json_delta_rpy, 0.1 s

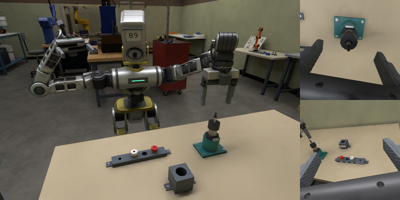R 283 -269 366, 88 41 -22, 42 -91 -3, 110. L 539 224 213, 0 0 -100, 9 100 0, 90. Base. Camera 1049 -140 484, -89 20 -42, 22 98 0

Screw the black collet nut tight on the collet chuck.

{"left": {"position": {"x": -5.5, "y": 0.4, "z": 7.7}}}
